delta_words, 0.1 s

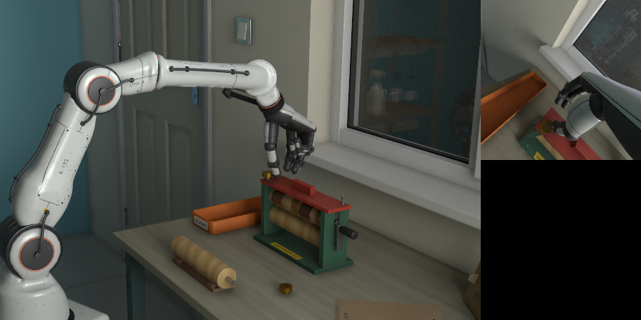R 117 537 1837, 0 100 0, 68 0 73, 42, tips 16 34 176, 34 97 178, 9 98 178, -14 57 93, -31 56 84. Base. Camera 1485, 0 27 96, 100 -1 0

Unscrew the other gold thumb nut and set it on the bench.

R left 10 away 17 tipaway 0 close 3t505503500i500500500m500500500r500500499l500500500 B500500500
